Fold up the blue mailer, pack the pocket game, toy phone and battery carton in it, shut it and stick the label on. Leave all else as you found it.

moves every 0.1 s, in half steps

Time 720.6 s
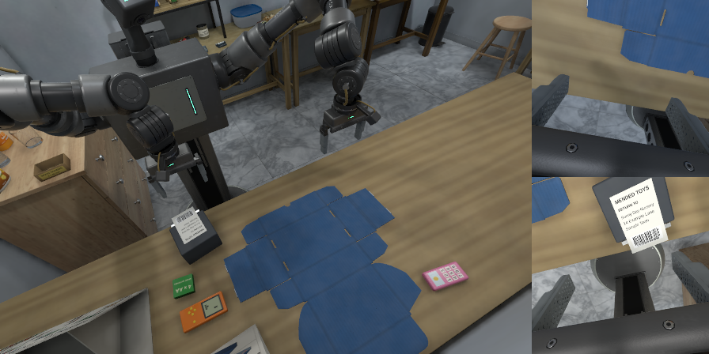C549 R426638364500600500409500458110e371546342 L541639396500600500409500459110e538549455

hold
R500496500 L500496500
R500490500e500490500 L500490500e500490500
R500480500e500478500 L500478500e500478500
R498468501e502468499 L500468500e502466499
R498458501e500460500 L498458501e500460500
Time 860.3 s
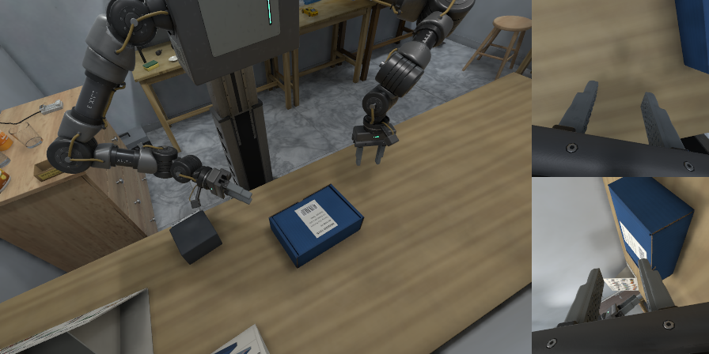C549 R471654362588528461483594530040e355608378 L564661394500599486400500501050e608571441

R502500501 L504502502
hold
R500500500
hold
hold
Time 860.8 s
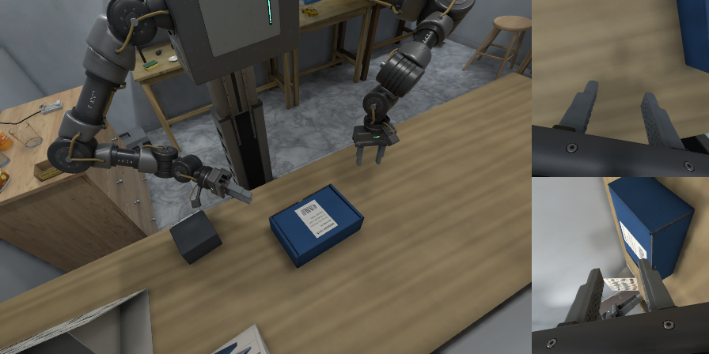C549 R471654362588528461483594529040e355608378 L565661394500599486400500501050e608571441

hold
hold
hold
hold
hold
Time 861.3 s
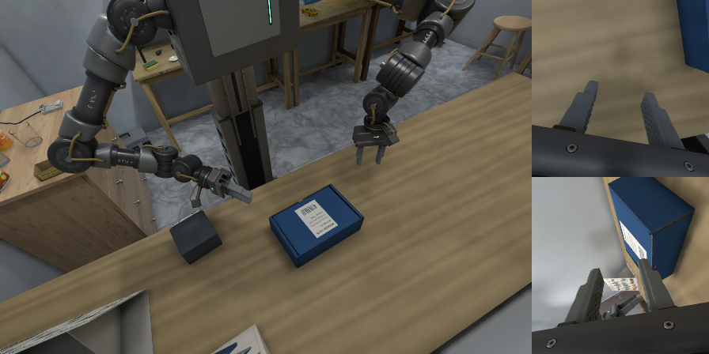C549 R471654362588528461483594529040e355608378 L565661394500599486400500501050e608571441

hold
hold
hold
hold
hold
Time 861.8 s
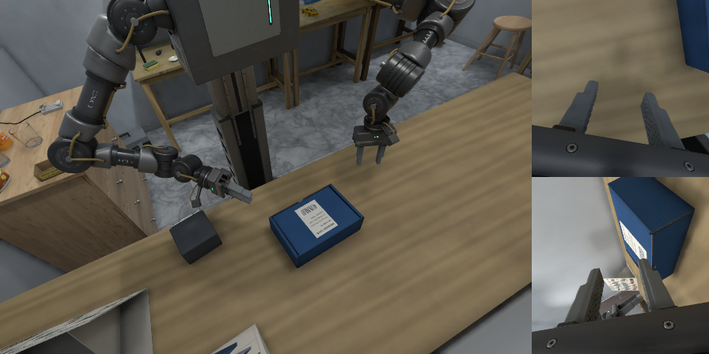C549 R471654362588528461483594529040e355608378 L565661394500599486400500501050e608571441

done
